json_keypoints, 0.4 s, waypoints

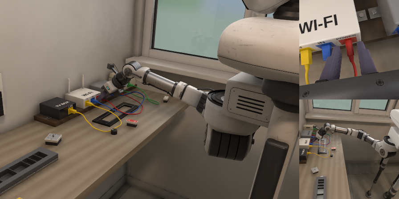R 908 -269 50, 68 7 -73, 10 -100 -1, 28. Base. Camera 78 659 519, 49 -80 -35, -83 -55 8
{"arm": {"points": [826.4, -277.2, 138.3, 905.3, -244.9, 50.6, 910.0, -292.4, 50.3]}, "base": [0.0, 0.0, 0.000]}

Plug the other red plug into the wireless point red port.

{"arm": {"points": [799.4, -280.9, 181.3, 878.3, -248.5, 93.6, 883.0, -296.0, 93.3]}, "base": [0.3, -0.2, 0.000]}
